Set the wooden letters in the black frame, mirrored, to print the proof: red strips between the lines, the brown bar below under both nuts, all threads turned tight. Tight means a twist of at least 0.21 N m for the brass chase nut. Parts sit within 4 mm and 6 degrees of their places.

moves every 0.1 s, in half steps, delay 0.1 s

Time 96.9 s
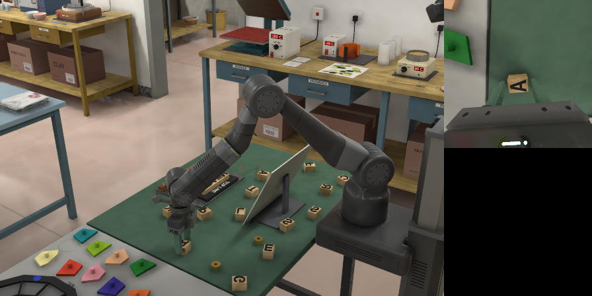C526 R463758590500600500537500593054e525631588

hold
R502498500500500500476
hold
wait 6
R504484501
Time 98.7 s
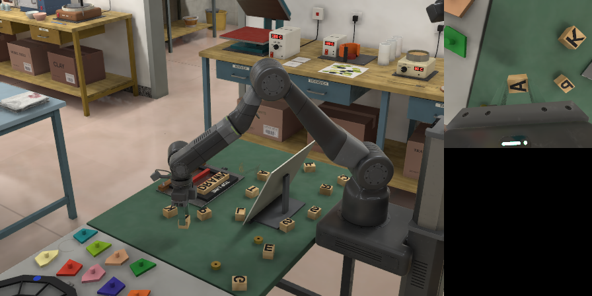C526 R463744610500600498509502600041e531623599

R502498634496446501500
R504498635498446500500
R502498634498446500500
R503498632496446499500
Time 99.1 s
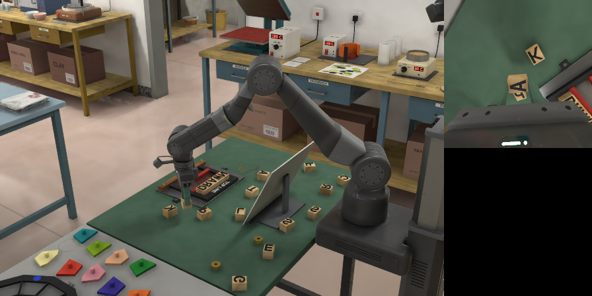C526 R463744640502600495470506595041e528625616

R503498632497446497500
R503498632499446498500
R504498629499448498500
R504500610499456498500
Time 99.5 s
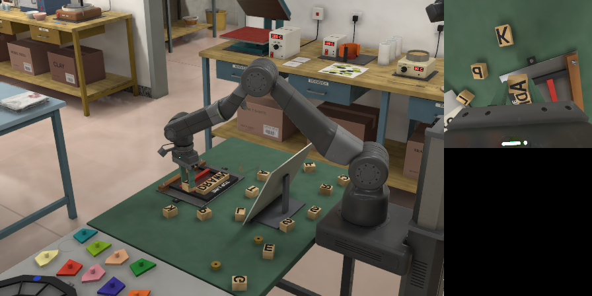C526 R463744668506600493435509575041e526632632

R504502585498464500500
R502504550500478500500
R501506521
R501506504502498500500
